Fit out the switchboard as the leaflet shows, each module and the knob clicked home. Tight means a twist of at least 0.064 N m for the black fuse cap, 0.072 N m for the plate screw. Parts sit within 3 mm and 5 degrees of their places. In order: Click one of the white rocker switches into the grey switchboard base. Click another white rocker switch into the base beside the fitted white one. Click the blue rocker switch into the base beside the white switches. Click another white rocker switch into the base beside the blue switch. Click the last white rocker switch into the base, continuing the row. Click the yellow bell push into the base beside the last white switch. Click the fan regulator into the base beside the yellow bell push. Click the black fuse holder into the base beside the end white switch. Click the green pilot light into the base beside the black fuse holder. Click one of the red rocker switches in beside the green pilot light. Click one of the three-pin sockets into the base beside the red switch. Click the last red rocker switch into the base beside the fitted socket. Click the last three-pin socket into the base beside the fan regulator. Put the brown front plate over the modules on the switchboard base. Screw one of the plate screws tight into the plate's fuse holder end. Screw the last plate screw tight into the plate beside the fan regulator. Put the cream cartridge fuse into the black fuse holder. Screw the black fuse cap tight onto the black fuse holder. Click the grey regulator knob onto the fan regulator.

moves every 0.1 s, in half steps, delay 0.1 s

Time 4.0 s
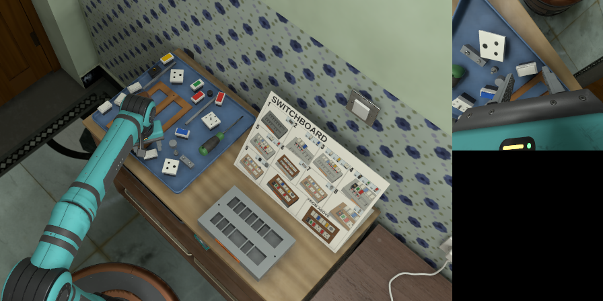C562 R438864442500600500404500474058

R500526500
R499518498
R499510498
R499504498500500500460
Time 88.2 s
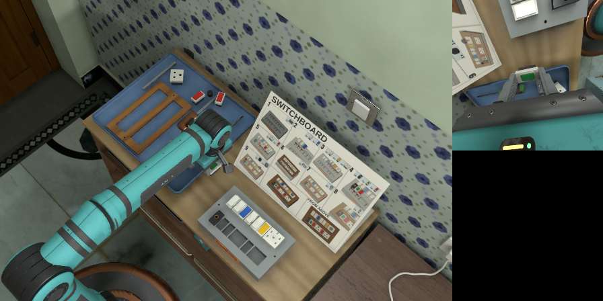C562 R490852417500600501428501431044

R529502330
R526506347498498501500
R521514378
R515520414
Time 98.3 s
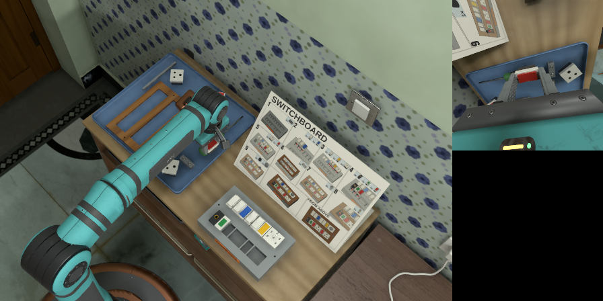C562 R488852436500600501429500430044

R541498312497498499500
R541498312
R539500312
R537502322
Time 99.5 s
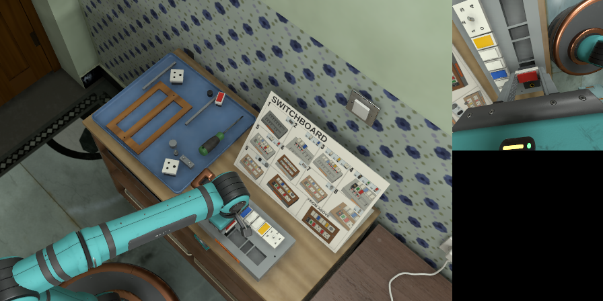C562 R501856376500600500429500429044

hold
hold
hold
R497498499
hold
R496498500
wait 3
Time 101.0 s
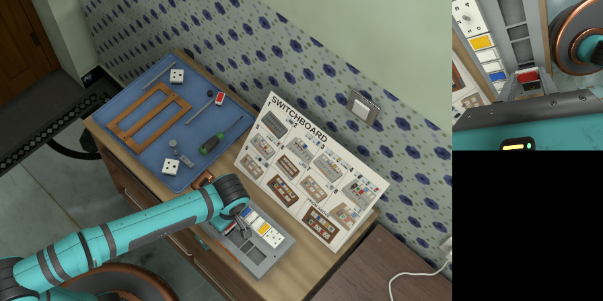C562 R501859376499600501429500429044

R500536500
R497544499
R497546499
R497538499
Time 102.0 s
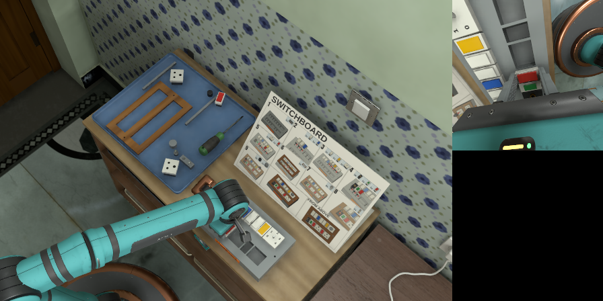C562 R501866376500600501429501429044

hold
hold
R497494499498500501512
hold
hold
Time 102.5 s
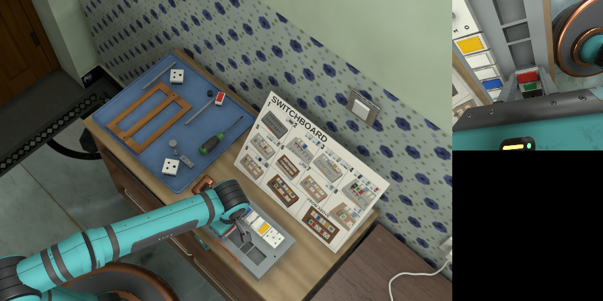C562 R501866376500600501429501429044

hold
R496484502
R492460506500502500500
R472444530500512500500
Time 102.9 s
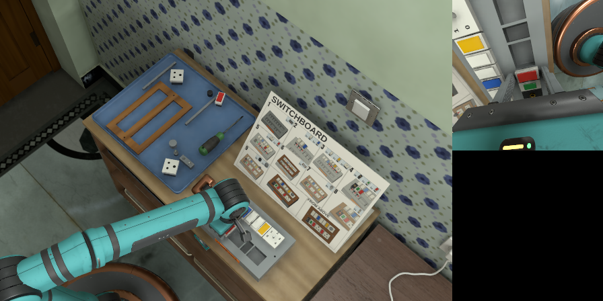C562 R501865376499600500429500429056

R441444567500530500500
R408458602500550500503
R389476626500564500500
R379486638502576499500
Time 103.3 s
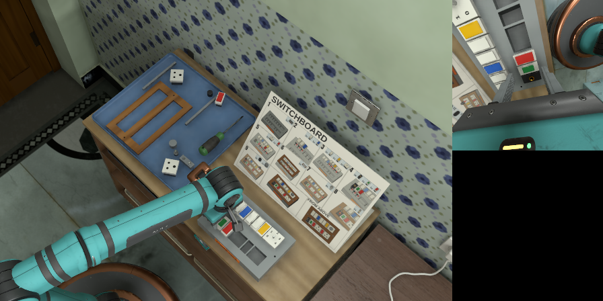C562 R495858384499600500422500438059

R374494642502582499500
R372498643502586499500
R370500644501586502500
R374504638501580502500
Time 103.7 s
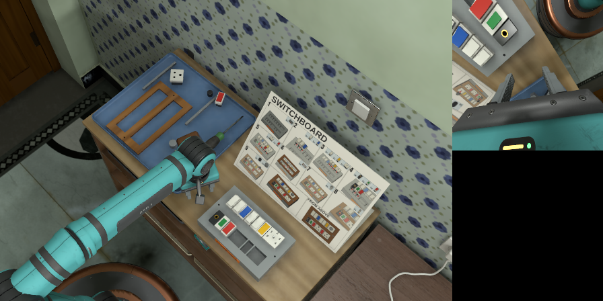C562 R477856405501600500404500473059

R382510630503570501500
R402524607503554501500
R431538574503536501500
R460540543503520501500
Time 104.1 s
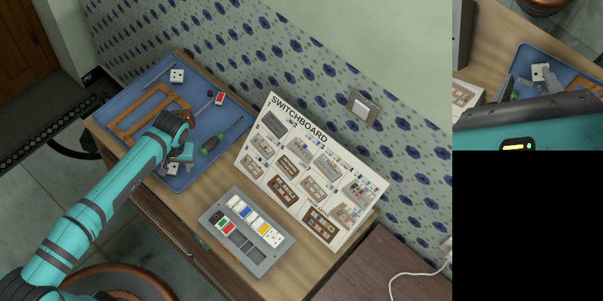C562 R462857423500600499400500507059

R481530520
hold
R496506502500502500500
hold
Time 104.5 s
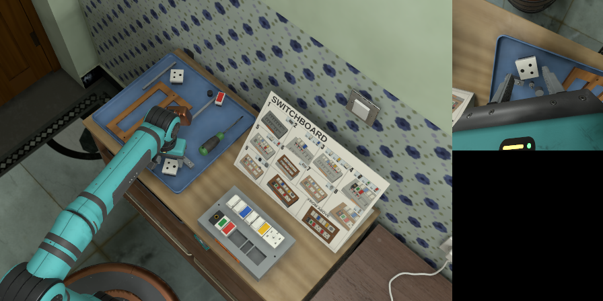C562 R455863430500600500402500519059

hold
hold
R499512498
R499526498
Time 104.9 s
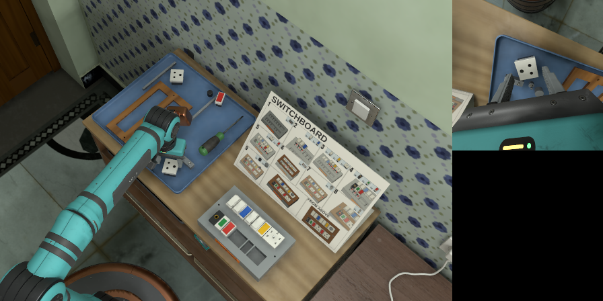C562 R455863430500600500402500520059

R501536497
R501534497
R499526498
R499518498
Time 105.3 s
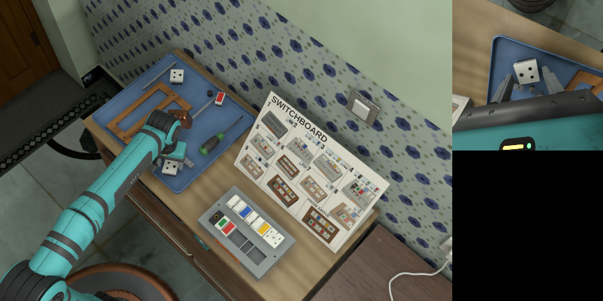C562 R455868430500600500402500520059

hold
R499504498500500500460
R499500498500500500460
R499498498500500500460
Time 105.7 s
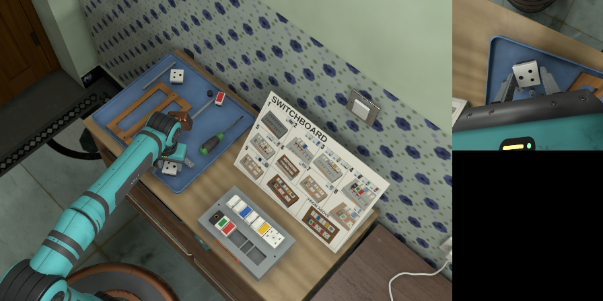C562 R455870430500600500402500520044

R499498498500500500490
R499494498500500500490
R499468498500500500490
R502438495502498499500
R521408475502488499500
R544394447500476500500
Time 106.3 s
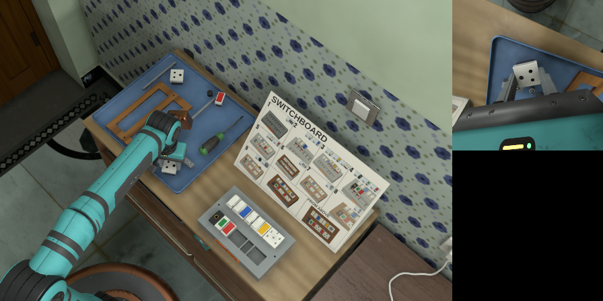C562 R455867430500600500402500520044

R574410413500460500500
R597440387500448500500
R613470368500438500500
R622488358499432498500
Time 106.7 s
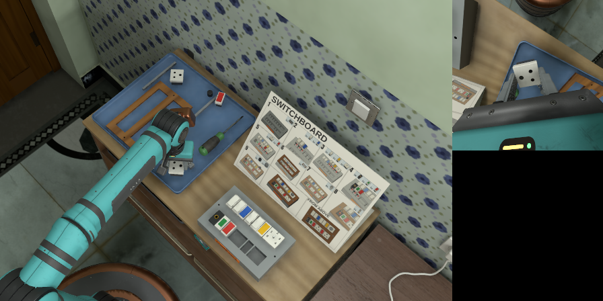C562 R464854421500600501400500504044

R625496356497428499500
R626498353497426499500
R626498353497426499500
R624500354499430498500
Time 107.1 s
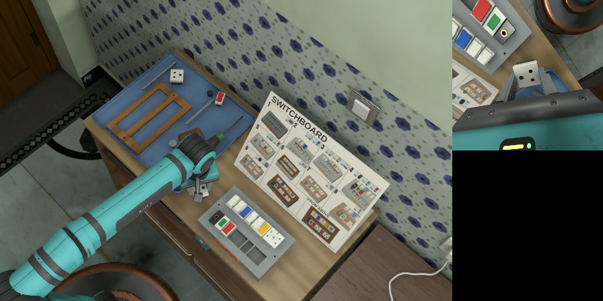C562 R482852400499600501405500469044

R617504362499438498500
R607508373498448496500
R585516399497460497500
R562522425497472497500
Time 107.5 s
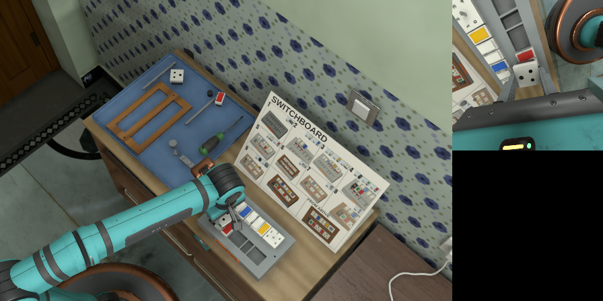C562 R499853379499600502421500439044

R536522455497484499500
hold
hold
hold
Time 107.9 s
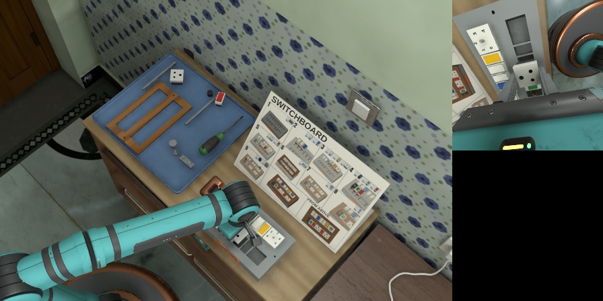C562 R507856370500600500429500430044

hold
R497512499500498500500
R498526501
R498534501
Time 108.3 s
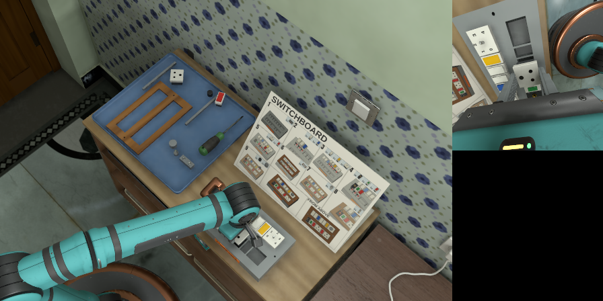C562 R507857370500600500429500429044

R500532500
R499532498
R499536498
R497542499
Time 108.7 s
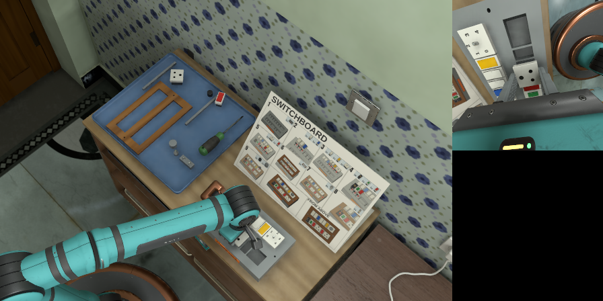C562 R507862370500600500430500429044

R497546499
R497536499
R497524499501500502500
R497512499
R499498498
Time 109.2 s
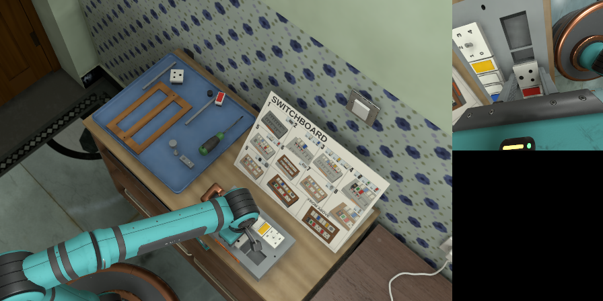C562 R507866370500600500430500429044

R499496498
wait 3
R497496499501500502512
hold
hold
R497496499500500500500
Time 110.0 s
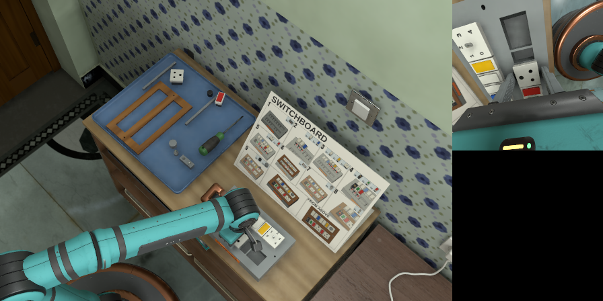C562 R507866370500600500430500429056

R497492499
R498472505
R498448519499496498500
R491442561498490496500
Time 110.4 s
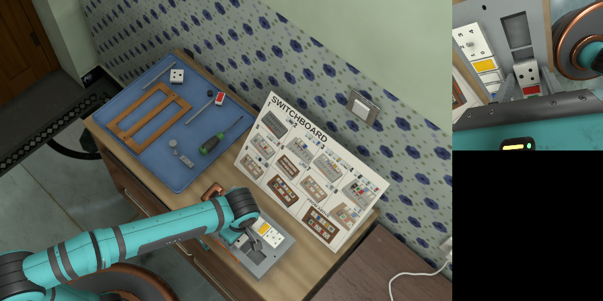C562 R507864370499600500430500429056

R487448610497482495503
R480468652498474492500
R479482675498466492500
R477492683498462490500
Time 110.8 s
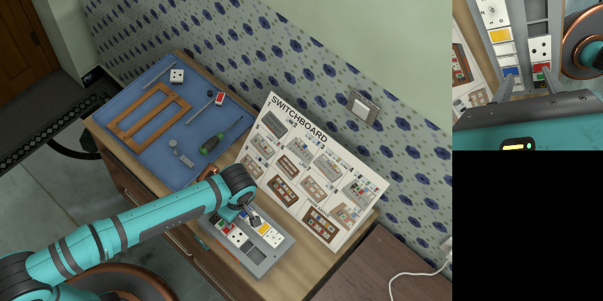C562 R506857385502600499436501423059

R476496685496460491500
R476498687495458489500
R477498689495458489500
R477498689496462491500
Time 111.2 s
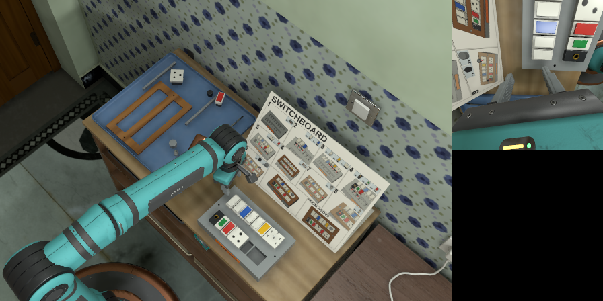C562 R504856409507600497451501413059

R477498689496466491500
R475500688497474495500
R475500688498482496500
R475500688
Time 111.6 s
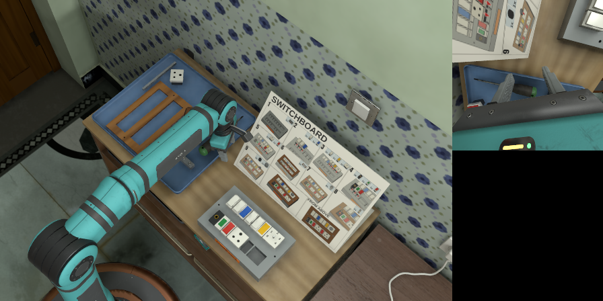C562 R500856441513599496469500405059

R475500688
R475500690
R475500688502498499500
R476506676
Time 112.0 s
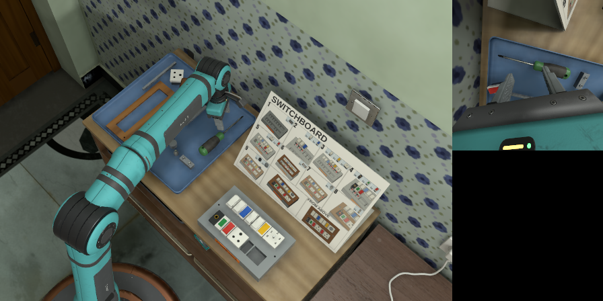C562 R498856465513599496472499404059

R478516658
R485530615
R491540575
R495534537
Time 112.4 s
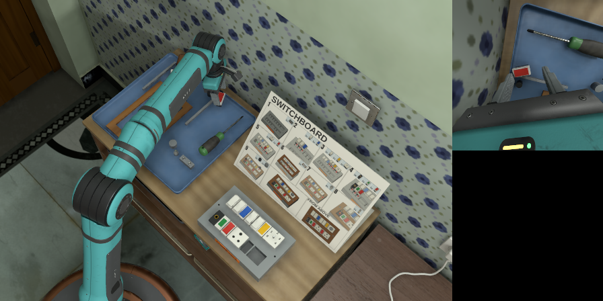C562 R494859492513599496472500404059

hold
hold
hold
hold
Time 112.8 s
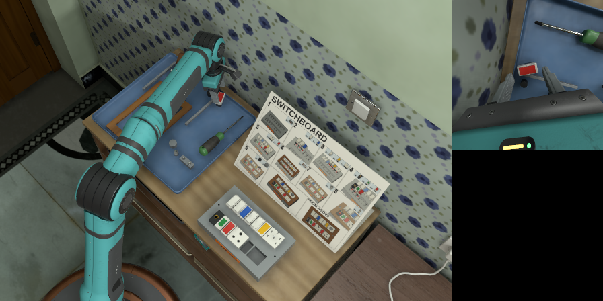C562 R494863495513599496472500404059

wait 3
R501498497
hold
R503498497
hold
R501496497
hold
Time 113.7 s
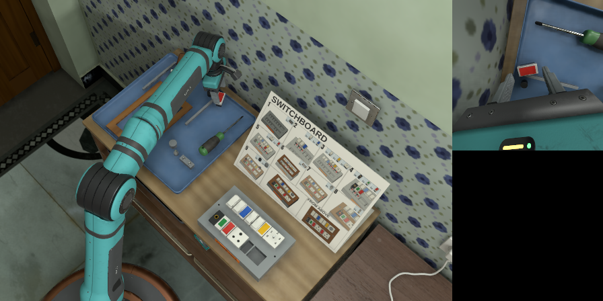C562 R494863495513599496472500404059

hold
R499512498500502500500
R501528497500504500500
R501536497
R501534497
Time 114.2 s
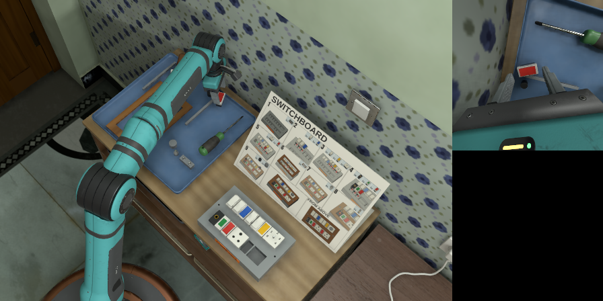C562 R494863495513599496472500404059

R501524497
R499516498
hold
R499504498500500500460
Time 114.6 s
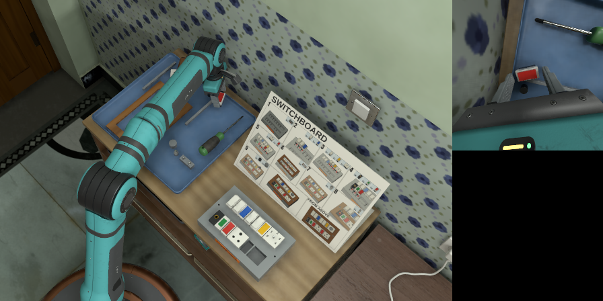C562 R495869495513599496471500404059

R499500498500500500460
R501498497500500500460
R501498497500500500490
R501492497500500500490
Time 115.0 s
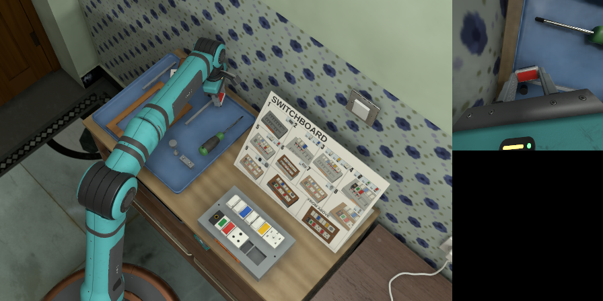C562 R494870495513599496471500404044

R499470498500500500490
R499440494
R500408467500504500500
R505394434500508500500
R510410388500512500500
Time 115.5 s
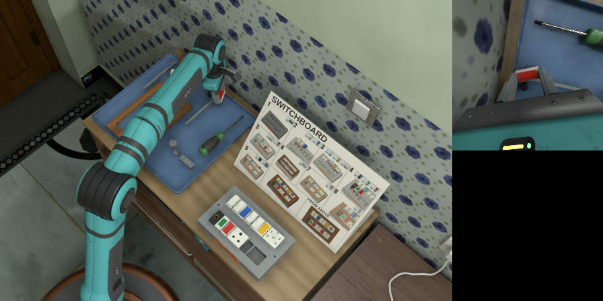C562 R494864494513599496470500404044

R513438351500514500500
R515468328500516500500
R516486316500518500500
R518494315500518500500
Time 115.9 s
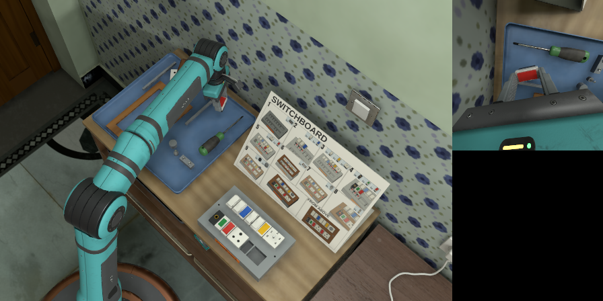C562 R496853476513599495464500407044

R520498314500520500500
R522498314500520500500
R521498312500522500500
R524498313500522500500
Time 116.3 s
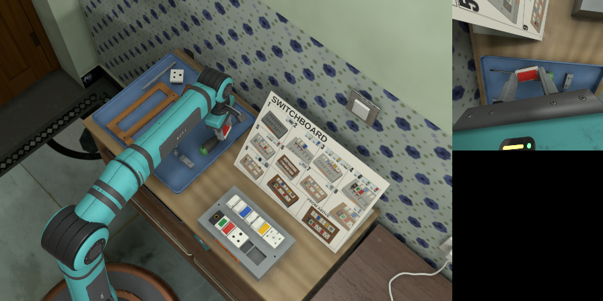C562 R499852449512599495455501410044

R524498313498524501500
R527498316498524501500
R529498315497522499500
R533498315497522499500
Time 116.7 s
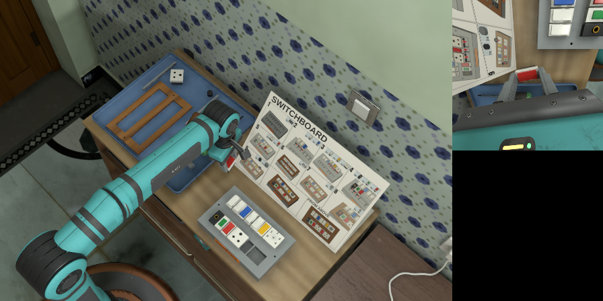C562 R502852421511599493445501416044

R536498316497520499500
R540498316497520499500
R540498320499518498500
R540500329499516498500
